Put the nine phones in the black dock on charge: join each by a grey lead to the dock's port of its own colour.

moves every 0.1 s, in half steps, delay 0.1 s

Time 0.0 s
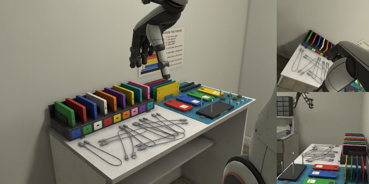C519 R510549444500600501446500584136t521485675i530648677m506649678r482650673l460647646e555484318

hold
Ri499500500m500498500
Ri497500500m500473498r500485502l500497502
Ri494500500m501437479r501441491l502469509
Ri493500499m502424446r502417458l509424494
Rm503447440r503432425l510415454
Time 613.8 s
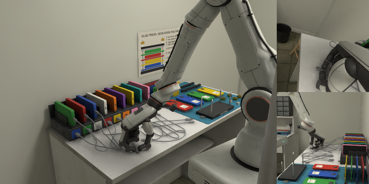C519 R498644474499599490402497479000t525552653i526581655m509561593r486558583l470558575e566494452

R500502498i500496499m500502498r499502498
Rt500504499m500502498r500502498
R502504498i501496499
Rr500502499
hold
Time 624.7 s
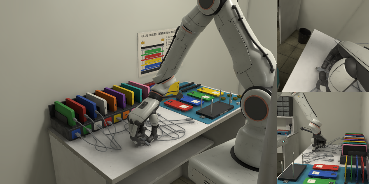C519 R507643487505599487416497446000t524551654i526581656m509562603r486557592l470556583e564500464

Rm500500495r500500496l501501496
Rr500500496
Ri501495498m500500496r500501496l500501497
R502498498t501506498m500500496r499501496l500501497
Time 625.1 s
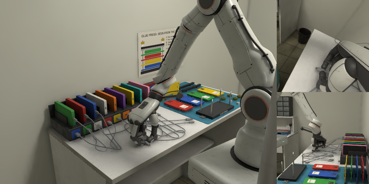C519 R507643487505599487416497446000t525552654i526580656m509562597r486557587l471557578e564500464

R502494498i501494497m500500496r499501496l500501497
R502490498m500500496r499501496l500501497
R500484498m500501497
R498484498504512504500r500502498l500501498
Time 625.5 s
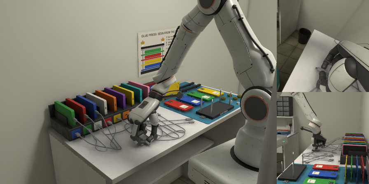C519 R508642487505599487416497446000t525552654i526580656m509562592r486558582l470558574e565500464

R494484496507526507500m500502498l500501499
R494482496511536507500
R496482498513542507500r499502499
R496482500514544505500
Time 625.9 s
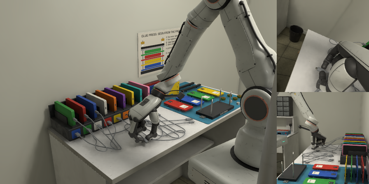C519 R506639486500600491408496461000t525552654i526580656m509564589r486560580l469559572e569495458

R496484502514546503500
R496484504514546501500
R495484508512546499500
R493482511512546497500
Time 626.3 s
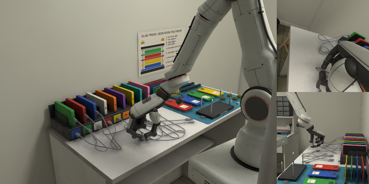C519 R504636487496600501400496494000t525552654i526580656m509564589r485561579l469559572e575489446

R491480513512546495500
R493478513511544491500
R495478510509542489500
R498482504505530488500
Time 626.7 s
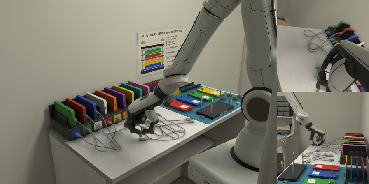C519 R503632491502600509404500528000t525552654i526580656m509564589r485561579l469559572e578486436

R500486502503516490500
R495486510504510494500
R497488510502510496500
R500490504500512494500
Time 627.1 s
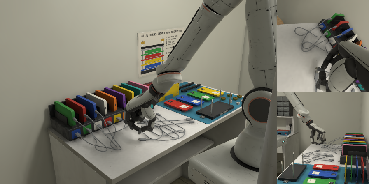C519 R503630492511599511410505544000t525552654i526580656m509564589r485561579l469559572e579485432

R500490498501510492500
R500490500501510492500
R497484508497518492500
R495478514493530489500
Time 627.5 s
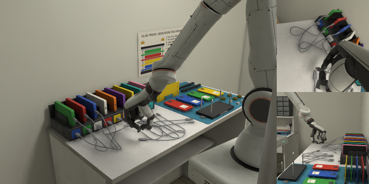C519 R503628492516598511415508552000t525552654i526580656m509564589r485561579l469559572e579485431

R493474513487538487500
R491476509481540488500
R489478507477540492500
R489480507472538494500
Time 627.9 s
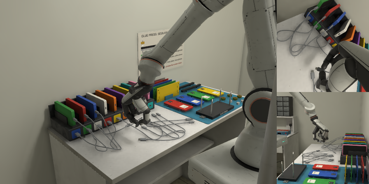C519 R502623494525597495432521571000t525552654i526580656m509564589r485561579l469559572e576486433

R487482507468536495500
R487484509468534499500
R487484511468534503500
R487484513467532505500
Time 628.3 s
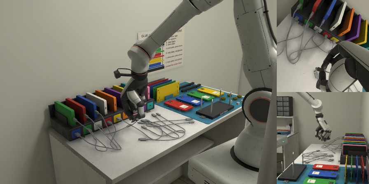C519 R499619494522592467454540580000t525552654i526580656m509564589r485561579l469559572e570488439

R489488513467532505500
R489490515465534505500
R489490517467534507500
R489490517469536508500
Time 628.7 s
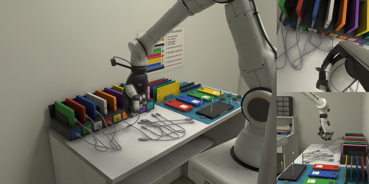C519 R495616495508581441472558576000t525552654i526580656m509564589r485561579l469559572e566491447

R489490515469536508500
R489492515471536508500
R489494515473538506500
R489494513473540506500
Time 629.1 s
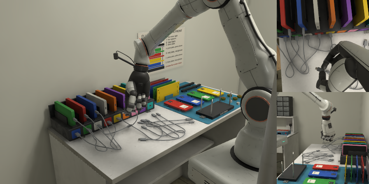C519 R490614498485565426488573567000t525552654i526580656m509564589r485561579l469559572e565495455

R489494511473540506500
R491496511473540506500
R491498509473540506500
R491498509475540506500
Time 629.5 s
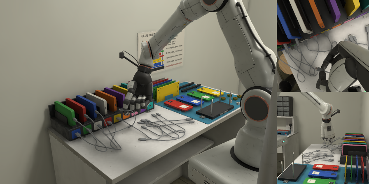C519 R486612501460548422503585552000t525552654i526580656m509564589r485561579l469559572e565498460

R489498509475540506500
R489500509477540506500
R491502507475540506500
R494504505475542506500
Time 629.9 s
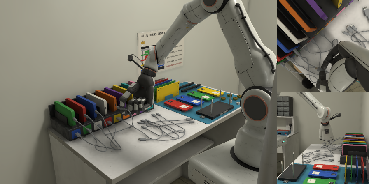C519 R482611503436532430511594533000t525552654i526580656m509564589r485561579l469559572e567499463

R494504505477540506500
R494506504477540506500
R496508504479538506500
R500508502484530505500
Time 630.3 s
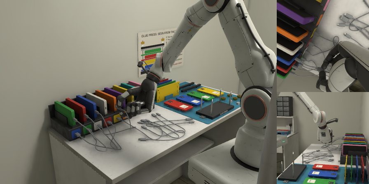C519 R479612506416517449514598511000t525552654i526580656m509564589r485561579l469559572e569498464

R502504500490518503500
R502500500496508500500
hold
hold
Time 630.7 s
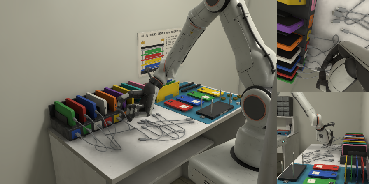C519 R478613507408511462512599500000t525552654i526580656m509564589r485561579l469559572e570498464

hold
R489500511500498498500t501508497i501492497
R478502524502496494500
R471508534505496488500
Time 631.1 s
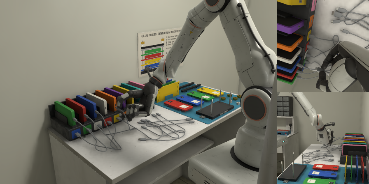C519 R477613508409512461513599501000t525552654i526580656m509564589r485561579l469559572e569499464

R471514536505496486500i501492496
R473518532503496488500
R476520528503496490500
R484516519502498494500
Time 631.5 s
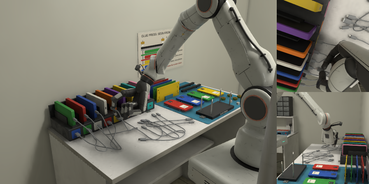C519 R471616515412521458522598504000t525552654i526580656m509564589r485561579l469559572e564504469

R491510511
hold
hold
hold
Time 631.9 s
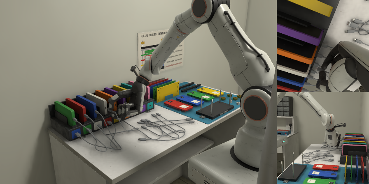C519 R468619519413524457524597505000t525552654i526580656m509564589r485561579l469559572e561507471

R498498506t501509496i502491495
R493498511500500504500
R493500511
R495498510
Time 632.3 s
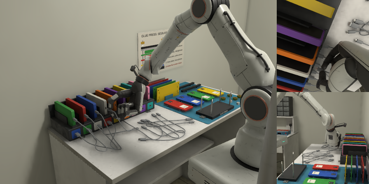C519 R467619520413523457523597505000t525552654i526580656m509564589r485561579l469559572e561508472

R498496504502502502500
R500498500
hold
hold
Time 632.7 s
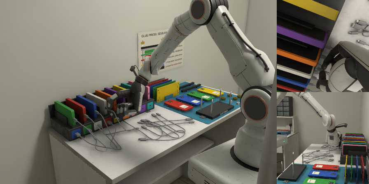C519 R466619521412522458522597505000t525552654i526580656m509564589r485561579l469559572e560508473

R502500500498500500500
R500500502
R500500502498502500500
R498498502
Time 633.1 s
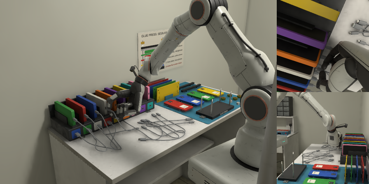C519 R466620522412522458522597504000t525552654i526580656m509564589r485561579l469559572e560509473

R498498502
R498498502
R500498502
R500498502
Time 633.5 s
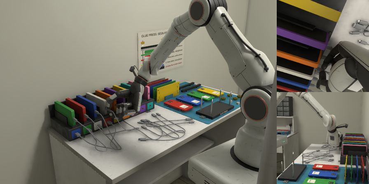C519 R465620522412522459522597504000t524552654i526580656m509564589r485561579l469559572e560509474

R500498502
hold
hold
R500496500502500498500t502511495i502489494
R498496502t503516493i503485492
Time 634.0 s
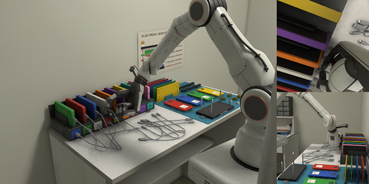C519 R465620523412522459522597504000t524552654i526580656m509564589r485561579l469559572e560510474

R498496502502498498500t503516492i503484491
R498496504t503516492
hold
hold
